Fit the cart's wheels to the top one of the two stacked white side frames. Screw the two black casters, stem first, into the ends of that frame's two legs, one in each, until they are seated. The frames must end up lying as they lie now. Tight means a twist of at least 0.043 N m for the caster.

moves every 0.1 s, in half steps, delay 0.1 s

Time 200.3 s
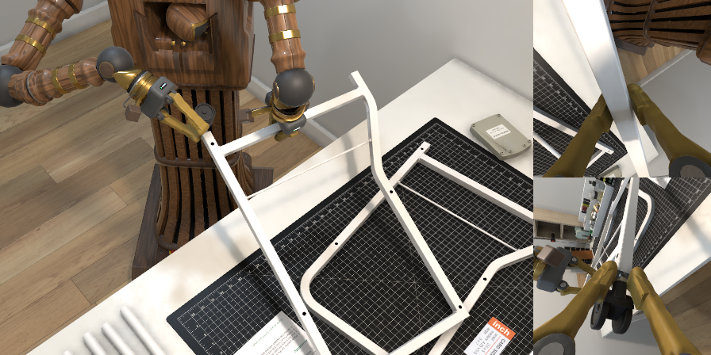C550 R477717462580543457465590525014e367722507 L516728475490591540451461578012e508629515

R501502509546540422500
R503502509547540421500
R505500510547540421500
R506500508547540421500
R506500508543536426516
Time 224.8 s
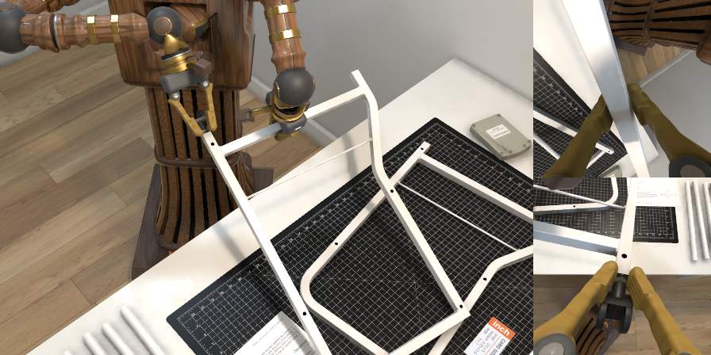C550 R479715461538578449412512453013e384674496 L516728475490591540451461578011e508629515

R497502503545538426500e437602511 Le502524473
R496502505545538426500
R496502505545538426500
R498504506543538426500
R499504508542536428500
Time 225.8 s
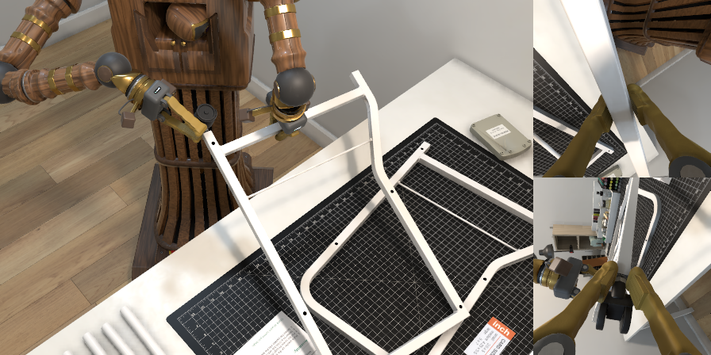C550 R477717461582535454481592535012e363721508 L516727475490591540451461578011e508629515

R507502511543536426500
R509500511543538426500
R507500511542536429518
R506500508529524450500
R504500506514512475500
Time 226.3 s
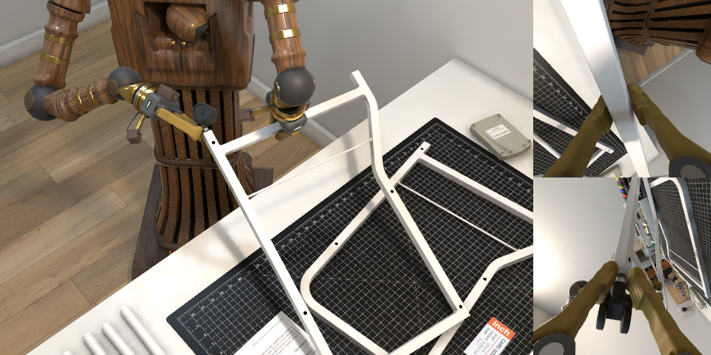C550 R477718462578506437543568560015e378753528 L516727475490591540451461578011e508629515

hold
hold
hold
R503494503481482534500
R503494503459464567500
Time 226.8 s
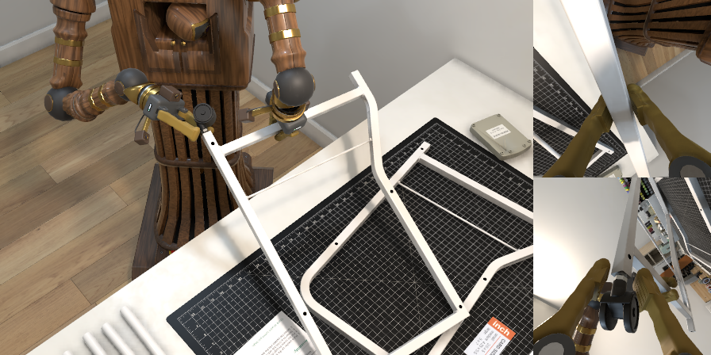C550 R478718462575502433553559561030e383758534 L516727475490591539451461578011e508629515

R497492497446454590500
R492494498444452595500e410298376
R494492498443452597500
R497490501443452597500
R499490502443452597500
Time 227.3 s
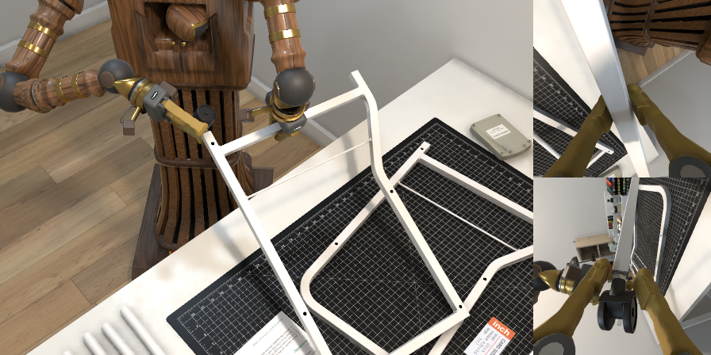C550 R478717462583531453489591539030e365725510 L516727475490591539451461578011e508629515

R501492504443450597500e536342447
R503492505443450597500e556364457
R504494506444450595500
R504494506444452595500
R506494506444452595500
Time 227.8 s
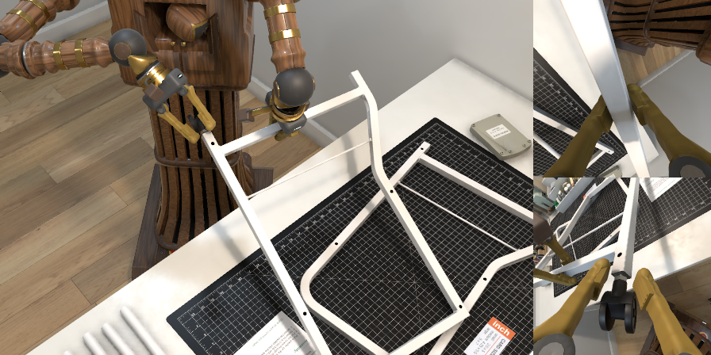C550 R478716461562567458423562484030e371689498 L516727475490591539451461578011e508629515

R506496508444452595500
R506496508448456590500
R502496507463470564500
R501496504
hold
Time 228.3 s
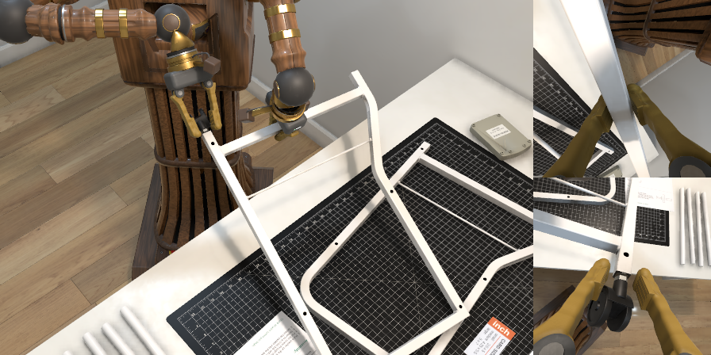C550 R480715462527578443418488444030e390666497 L516727475490591539451461578011e508629515

hold
R501498504500500500500
R503498505500500500492
hold
R501500504501500498482
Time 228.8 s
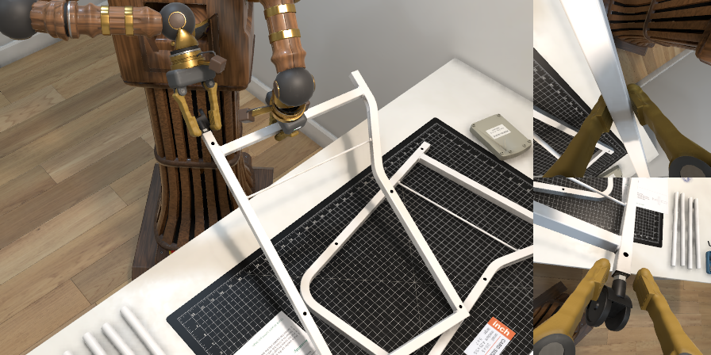C550 R479715462525578442419484443028e391665497 L516727475490591539451461578011e508629515

hold
hold
R498500506500500500496
R498498506503502497500
R496498505517514474500
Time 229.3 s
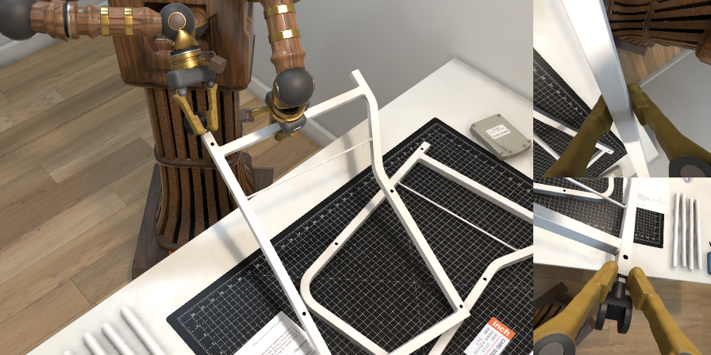C550 R480715462526578442419484443012e391666497 L516728475490591540451461578011e507629515

R495498503531526449500e446566491
R493500502542536429500
R493500502546538424500
R496502505546540422500
R496502505546540422500
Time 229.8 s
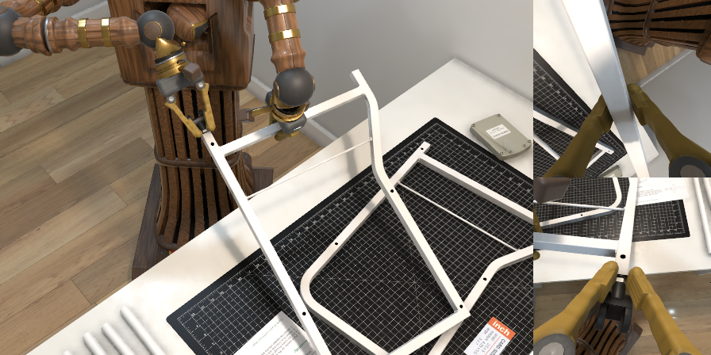C550 R479715461544576453412527461012e380677496 L516728475490591540451461578011e508629515

R498502506546540422500e439612518
R498502506546540422500
R500504506546538422500
R501504509547538421500
R501506509547538421500
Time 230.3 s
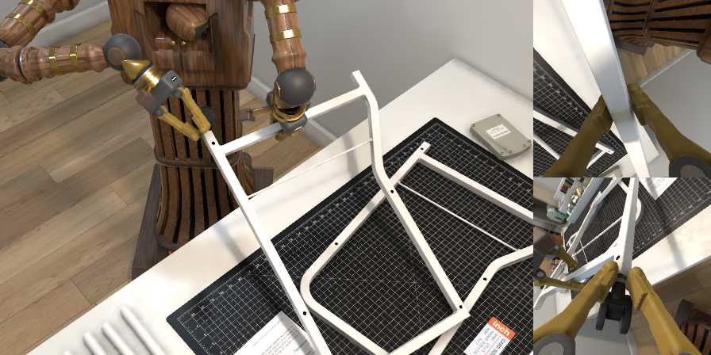C550 R477716461572556459440580505012e366699501 L516728475490591540451461578011e508629515

R503504509549538421500
R505504510548538423500e515648557
R507502511546538422500
R506502513546538422500
R509502511543536426519
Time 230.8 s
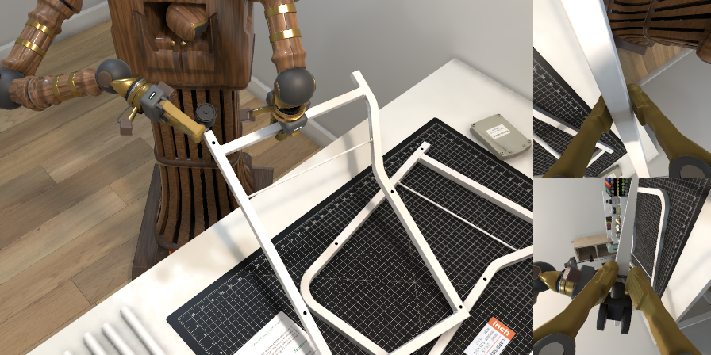C550 R477717461583525449502589546011e365730513 L516727475491591540451461578011e508629515

R507500511530526447500
hold
R501500504504504493500
hold
hold
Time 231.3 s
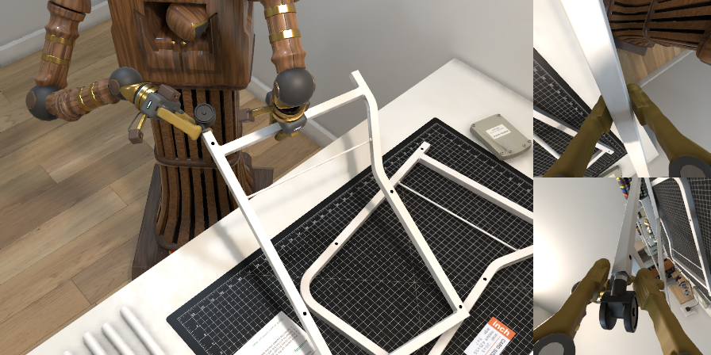C550 R477718462578507438539571559030e376751526 L516727475490591539451461578011e508629515

R503498505
hold
hold
hold
hold
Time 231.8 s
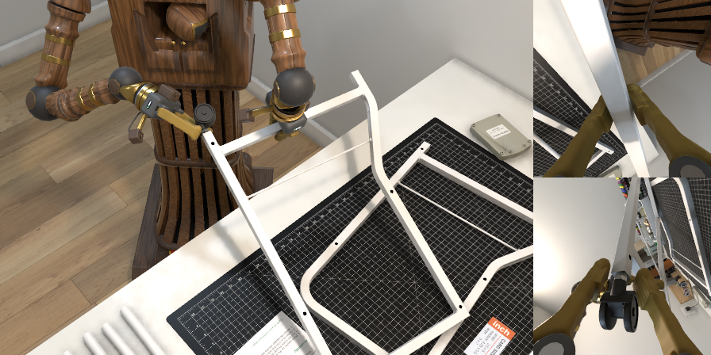C550 R477718462578508438539571559030e376751526 L516727475490591539451461578011e508629515

R503496503482484530500
R503494503464468560500
R498492499450458583500
R494494498448456588500
R496492501448454590500
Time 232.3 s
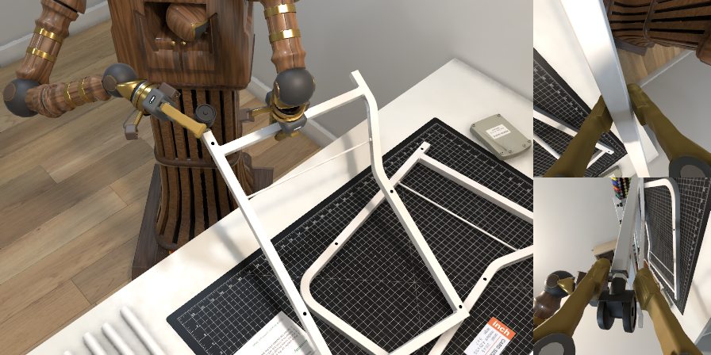C550 R478717462583521448509587549030e367734515 L516727475490591539451461578011e508629515

R497490501448454590500e500326435
R499490502448454590500
R503492505448454590500
R504494506448454590500
R506494508448454590500
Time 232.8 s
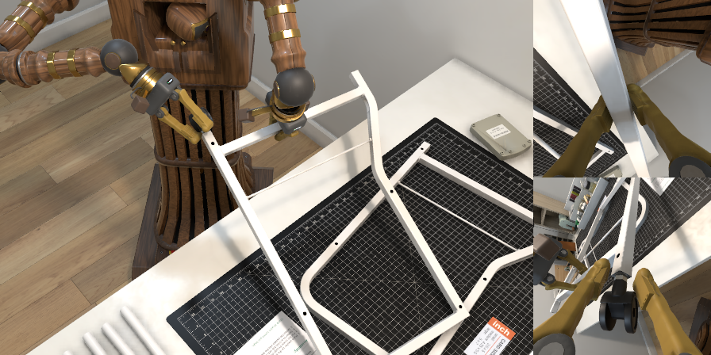C550 R478716461571557459438579503030e366696500 L516727475490591539451461578011e508629515

R506494508448454590500
R506494508448456590500e587414486
R504496506448456588500
R504498508450458583500
R503498505464470558500
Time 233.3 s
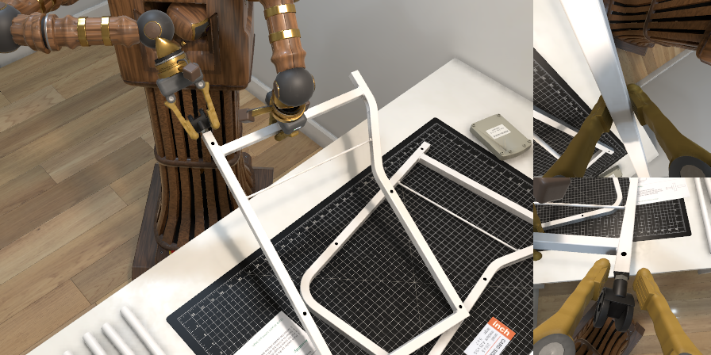C550 R479715462535578449413506451030e387668497 L516727475490591539451461578011e508629515

R503498505482486530500
hold
R501498504
hold
hold
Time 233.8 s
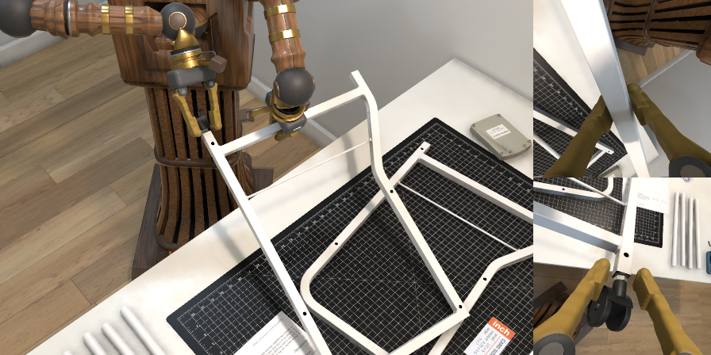C550 R479715462525578442419484443030e392664497 L516727475490591539451461578011e508629515

hold
R499498504
hold
hold
R499500504
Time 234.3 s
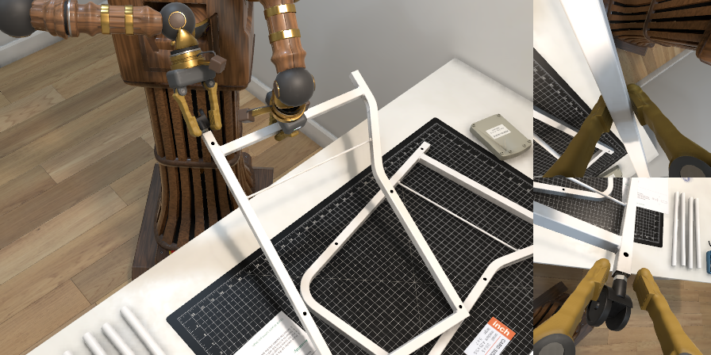C550 R479715462525578442419484444030e391664497 L516727475490591539451461578011e508629515

hold
hold
hold
hold
R501498504500500500492
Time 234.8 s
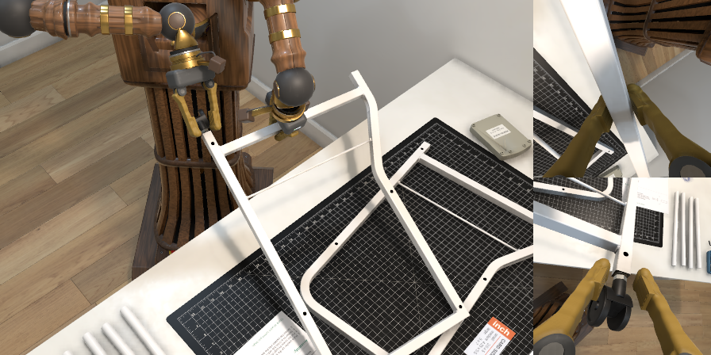C550 R479715462525578442419484444030e391664497 L516727475490591539451461578011e508629515

R501498504500500500476
hold
hold
hold
R498498506501502496500
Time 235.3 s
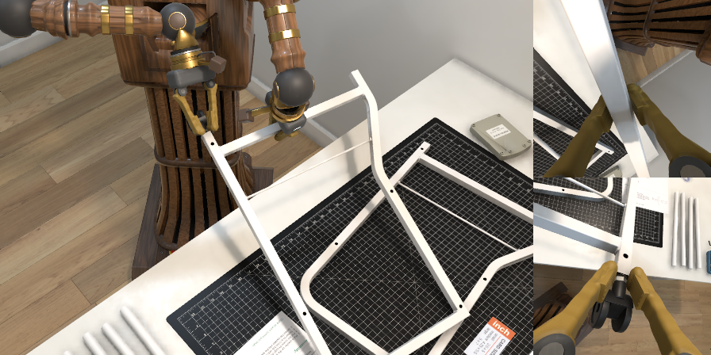C550 R479715462525578442419484444014e391664497 L516728475490591539451461578011e508629515

R496498505515512473500
R495498503532526447500
R493500502544534430500
R493502502546538422500
R497502503537532436500
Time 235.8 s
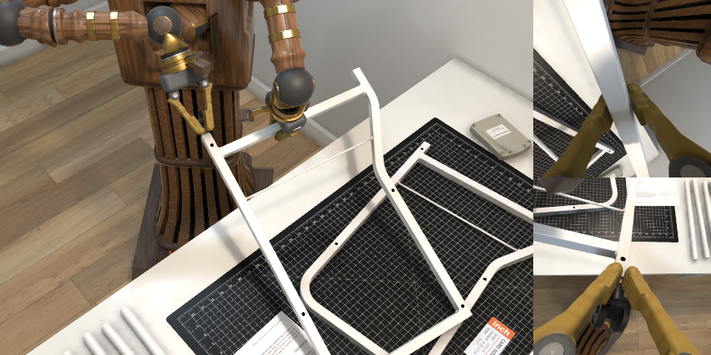C550 R479715461538578450412513454002e383671497 L516728475491591540451461578011e508629515

R500502506522518463500
hold
R502500507503500497500
R503500505
hold
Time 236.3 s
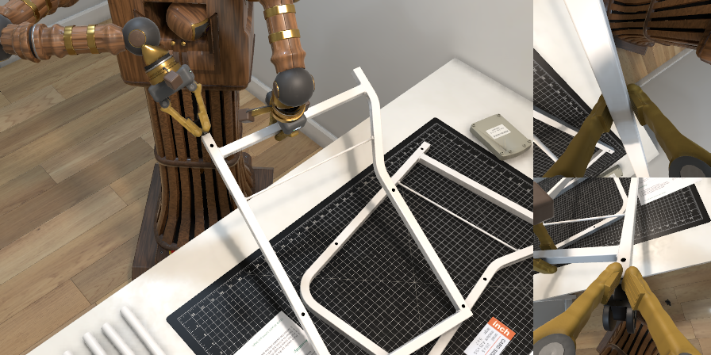C550 R478715461553573456415544471002e375679497 L516728475491591540451461578011e508629515

hold
R499498504 L501496504500500500500
hold
hold
hold
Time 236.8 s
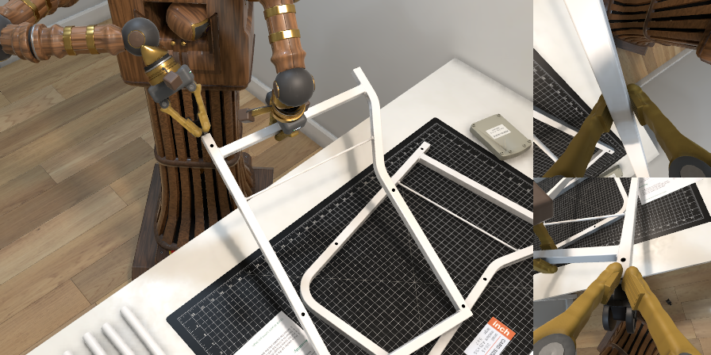C550 R478715461553573457415544471002e375680497 L516728475490591540451461578011e508629515

hold
R501500504500500500528
hold
hold
R501498504
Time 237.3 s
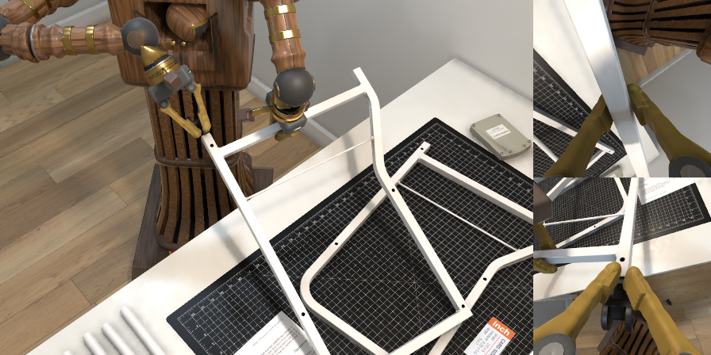C550 R478715461553573457415545471021e375680497 L516728475490591540451461578011e508629515

hold
hold
R504498508480486529500
R508498509462470559500
R511496512451460581500
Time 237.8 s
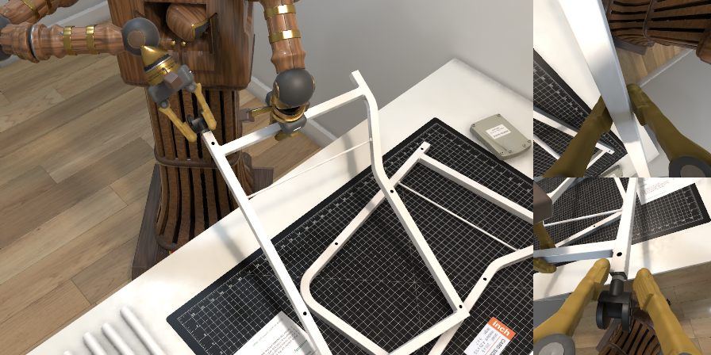C550 R478716461551574456414540469030e376678497 L516728475491591540451461578010e508629515

R510496509451460581500
R504496508466472558500
hold
hold
hold
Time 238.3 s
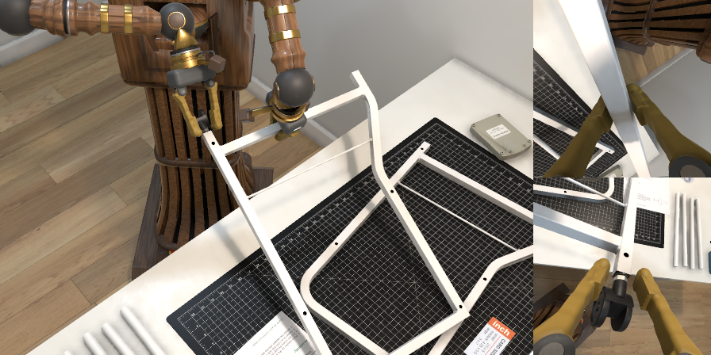C550 R480715462525578442419484443030e391663497 L516728475491591540451461578010e508629515

hold
R501500504500500500492
R499500504500500500476
hold
hold
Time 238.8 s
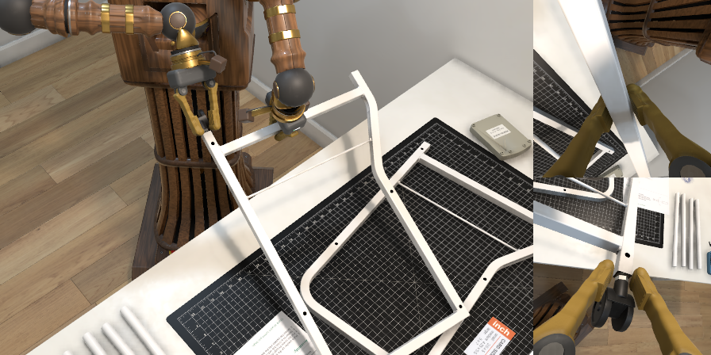C550 R480715462525578442419484443018e392663497 L516728475491591540451461578010e507629515

hold
R499500504502502494500
R497500503515514473500
R495500503532528447500
R495500503544536430500
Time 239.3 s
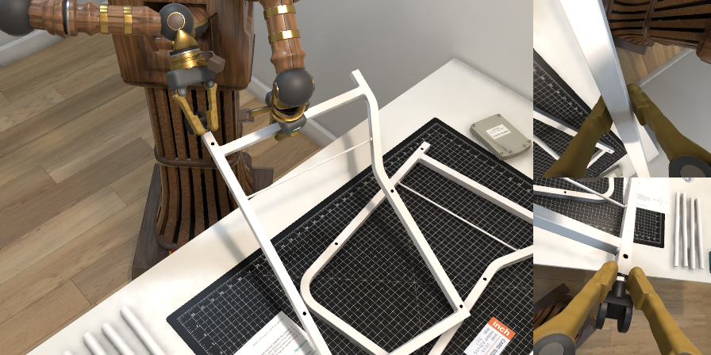C550 R480715462528578443417489445012e390664497 L516728475491591540451461578010e507629515

R495500503546538424500e423598496
R497500503546540422500
R498502506546540422500
R496502505541534433500
hold
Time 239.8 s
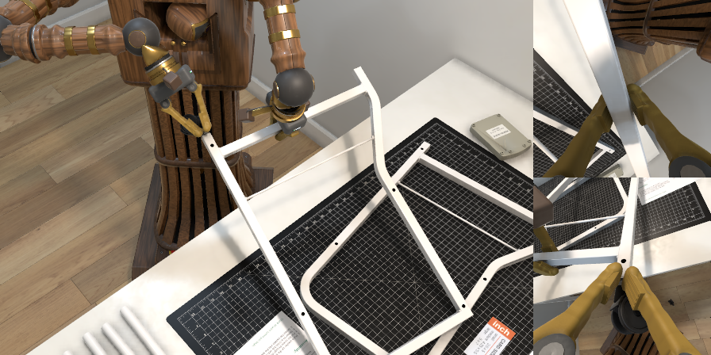C550 R478715461556571457417552478003e374682497 L516728475491591540452461578010e507629515

hold
R506500508501500496500
hold
hold
R499498504500500500500 L501496504500500500500
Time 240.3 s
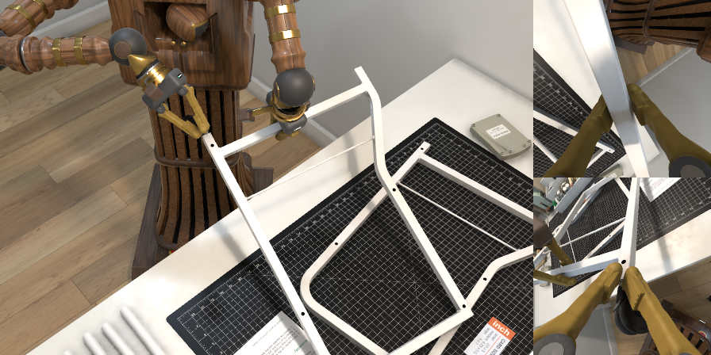C550 R478716461564564459427567491003e369688499 L516728475491591540452461578010e508629515

L501496504
hold
hold
hold
R503500505500500500527
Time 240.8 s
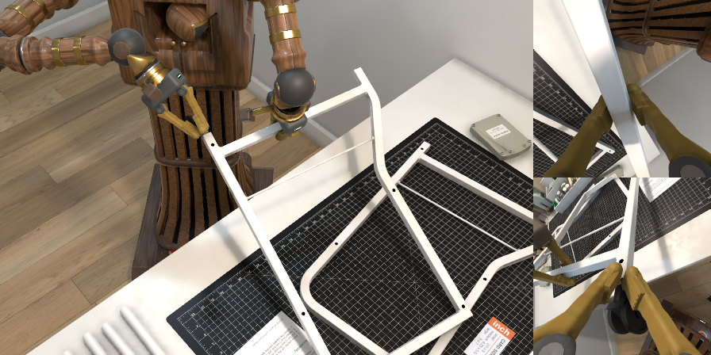C550 R477716461564564459427567491003e369688499 L517728475491591540452461579010e508629515

hold
hold
hold
hold
R498498506
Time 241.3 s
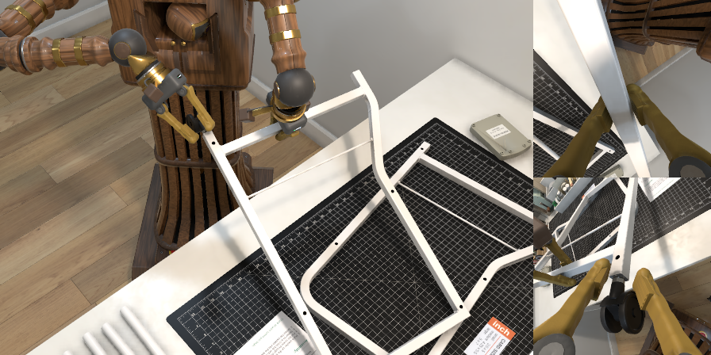C550 R478716461564564459427567491030e369688499 L516728475491591540452461578010e508629515

hold
hold
R501498504
hold
R503498505499500502496
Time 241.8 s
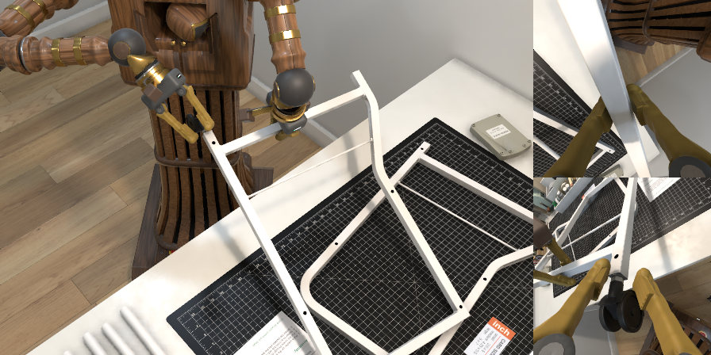C550 R477716461564564459427567491030e369688499 L516728475491591540452461578010e508629515

R506498508490490518500
R509498511476478541500
R511498512464468560500
R509498511459466569500
R506496508458464571500
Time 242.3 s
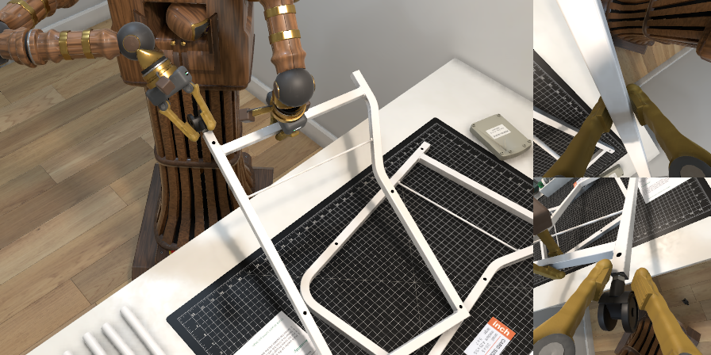C550 R479716462555571457417550475026e374681497 L517728475491591540452461578010e508629515

R504496508459464569500
R502496507468474553500
R502498507482486530500
hold
R499498502
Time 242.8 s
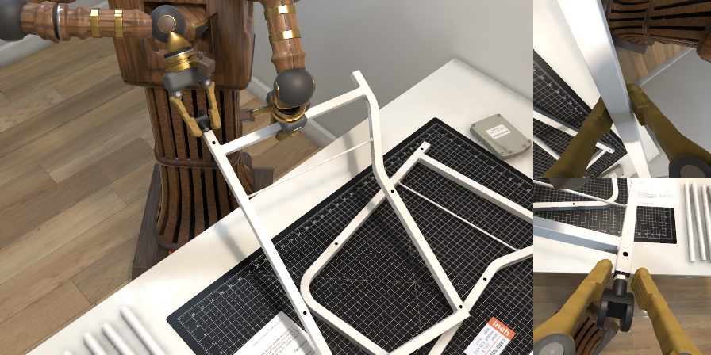C550 R480715463532578446414500449026e387666497 L517728475491591540452461578010e508629515

hold
hold
hold
hold
hold
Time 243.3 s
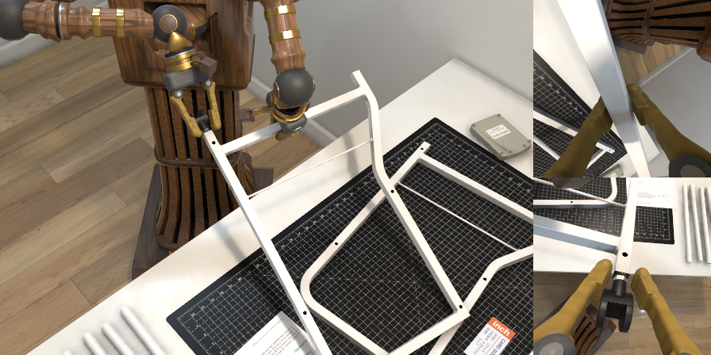C550 R480715462532578446414499448026e388666497 L516728475491591540452461578010e508629515

hold
hold
R500500506
R500500506502500501493
hold
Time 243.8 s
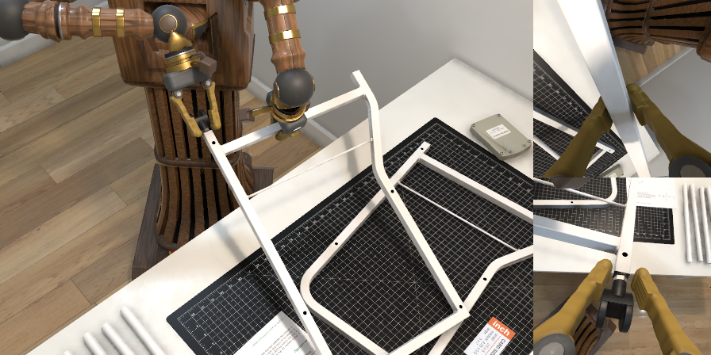C550 R480715462532578446414500448026e388666497 L516728475491591540452461578010e508629515

hold
hold
hold
hold
hold
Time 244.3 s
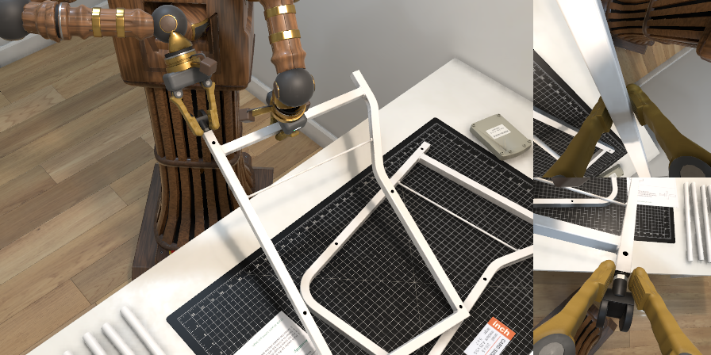C550 R480716462532579447414500448019e388666497 L516728475491591540452461578010e508629515

hold
hold
hold
R499500504500500500493
hold
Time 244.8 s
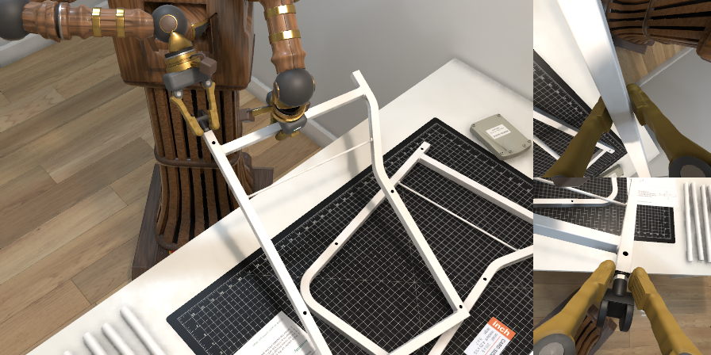C550 R480716462532579447414500448019e388666497 L516728475491591540452461578010e508629515

hold
hold
R501498504500500500495
hold
hold
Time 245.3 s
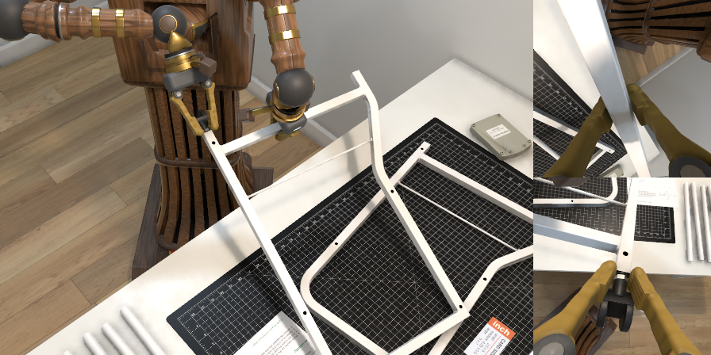C550 R480716462532579447414500448016e388666497 L516728475491591540452461578010e508629515

hold
hold
hold
R499498504500500500490
hold
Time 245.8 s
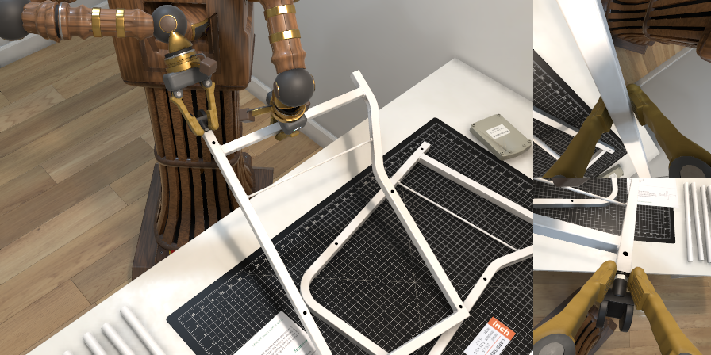C550 R480716462532579447414500448015e388666497 L516728475491591540452461578010e508629515

hold
R501500504
R499500504506506489500
R499500504516514471500
R497498501527524454500e454566493
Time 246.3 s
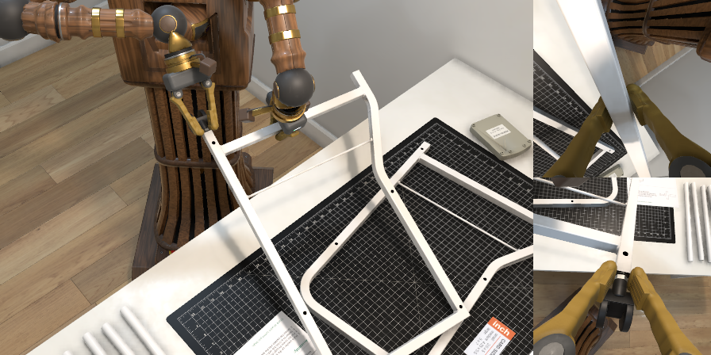C550 R480716463533579448414503449015e386668497 L517728475491591540452461578010e508629515

R496498501533530443500
R496500501537534438500
R497502501539534439500
R497502503537532438500
R497502503536532440500
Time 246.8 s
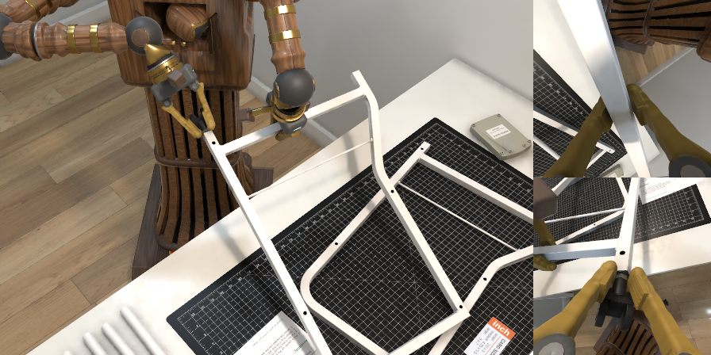C550 R479716462554572457416547473015e375680497 L516728475491591540452461578010e508629515

R499502504531526451500
R499500504
R501500504508506490500
hold
hold
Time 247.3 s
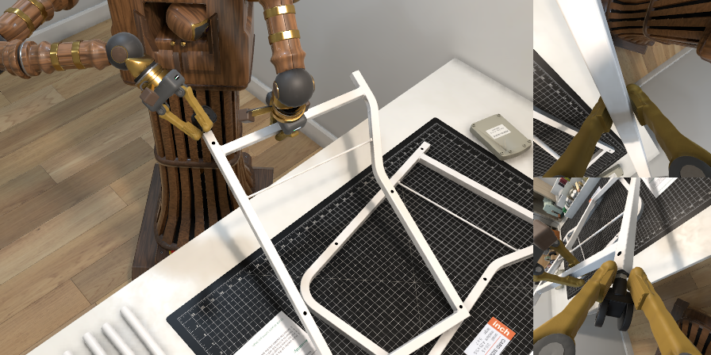C550 R478716462569560460433574497015e367691499 L516728475491591540452461578010e508629515

hold
R499500504513512479500
R499502504526522458500
R499504504536532440500e475604526
R499504504541534433500
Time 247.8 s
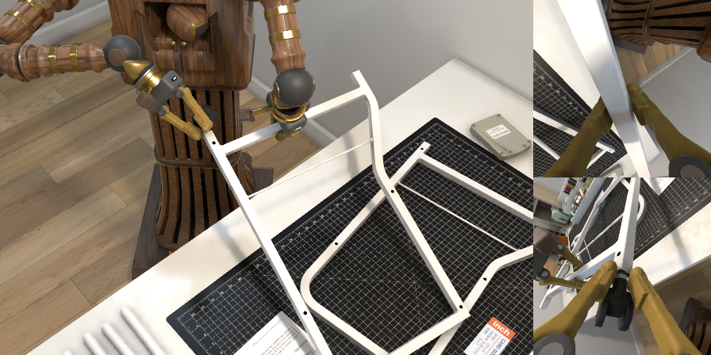C550 R478716462573555460442581506015e365696501 L517728475491591540452461578010e508629515

R500504506542536429500
R502504507542536428500
R502504507542536429500
R502502507542536429500
R504502508541534431500
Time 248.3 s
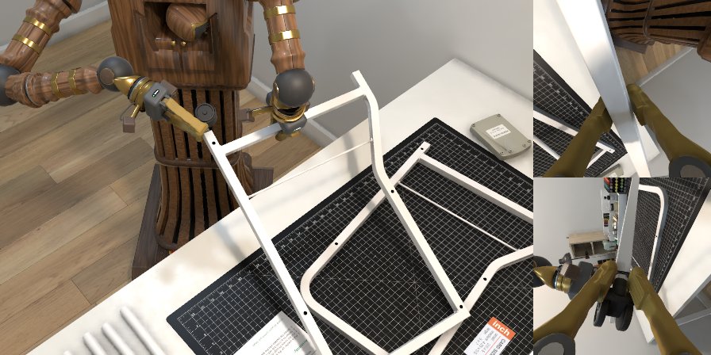C550 R478717462583527451496590543014e363725511 L516728475491591540452461579010e507629515

R504502508537530438500
R503502505524520457500
R503500505
R501500504504504495500
hold
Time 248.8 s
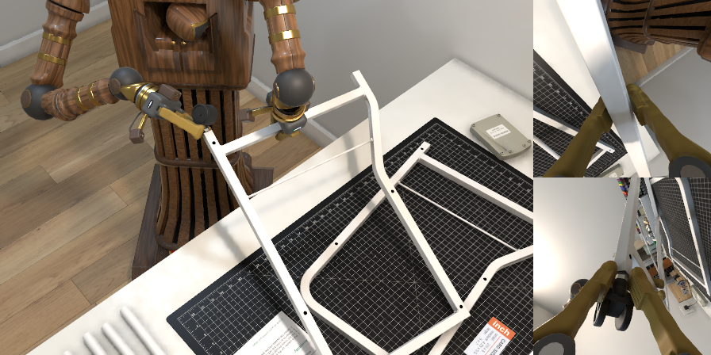C550 R478718463579507439539571559014e374749525 L517728475491591540452461579010e507629515

hold
R503498505500500500500
hold
R503498505500500500512
hold
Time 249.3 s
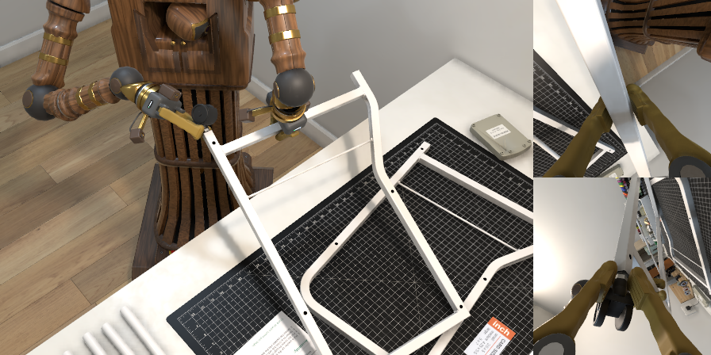C550 R478718463579507439540570559014e374749525 L517728475491591540452461579010e508629515

hold
hold
R501498504
hold
hold
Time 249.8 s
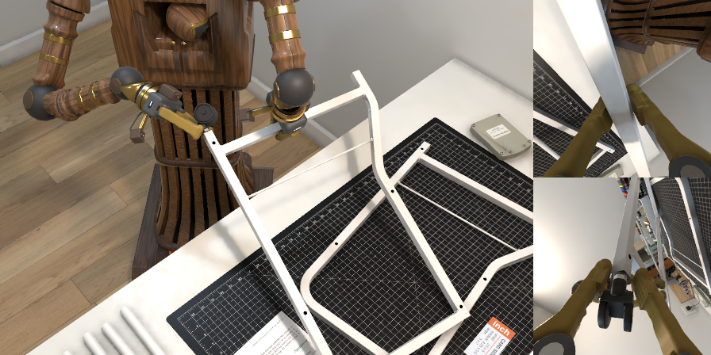C550 R478718463579507439540570559026e375749525 L517728475491591540452461578010e508629515

R501496504479482533500
R501496503459466567500
R496492499445454592500e422296384
R494494498443452597500
R497492501443450597500
